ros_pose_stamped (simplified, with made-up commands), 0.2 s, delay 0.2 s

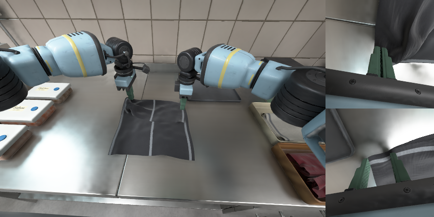R 618 -69 14, -4 1 -100, -100 6 4, 40. L 627 174 42, 0 -1 -100, -100 7 0, 2. Base. Head 3 46. Camera 205 4 402, 70 4 -72, 5 -100 0
right_pose: {position: {x: 0.6182, y: -0.0688, z: 0.0144}, orientation: {x: 0.687, y: -0.726, z: -0.018, w: 0.009}}
right_gripper: {position: 0.0399}
left_pose: {position: {x: 0.6273, y: 0.1742, z: 0.0421}, orientation: {x: 0.682, y: -0.731, z: 0.002, w: 0.002}}
left_gripper: {position: 0.0016}
base: {forward: 0.0000, left: 0.0000, turn_left: 0.000}
head: {pan: 0.050, tilt: 0.798}

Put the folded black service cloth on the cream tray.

right_pose: {position: {x: 0.6173, y: -0.0689, z: 0.0114}, orientation: {x: 0.687, y: -0.726, z: -0.020, w: 0.011}}
right_gripper: {position: 0.0299}
left_pose: {position: {x: 0.6273, y: 0.1743, z: 0.0420}, orientation: {x: 0.683, y: -0.730, z: 0.001, w: 0.003}}
left_gripper: {position: 0.0000}
base: {forward: -0.0001, left: 0.0000, turn_left: 0.000}
